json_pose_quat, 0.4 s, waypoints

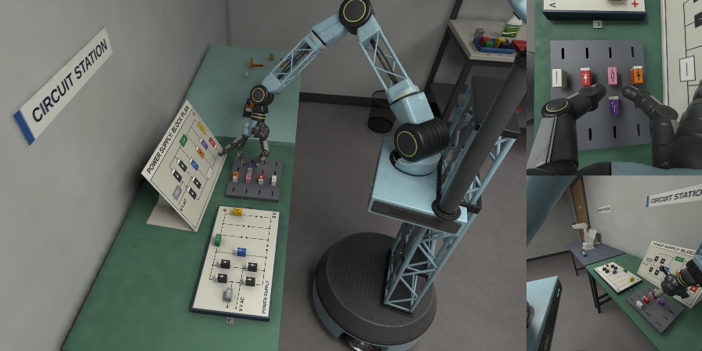R 675 59 76, -3 55 -83, 99 14 5, 24, tips 0 -25 176, 30 125 157, 0 22 178, -30 125 157. Camera 243 1141 1127, 23 -68 -70, -94 -35 2
{"arm": {"position": [0.675, 0.059, 0.076], "rotation": [0.201, -0.623, -0.727, -0.209], "gripper": 0.024, "thumb": [0.000, -0.025, 0.176], "index": [0.030, 0.125, 0.157], "middle": [0.000, 0.022, 0.178], "ring": [-0.030, 0.125, 0.157]}}

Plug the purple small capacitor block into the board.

{"arm": {"position": [0.687, 0.029, 0.064], "rotation": [0.204, -0.602, -0.746, -0.197]}}
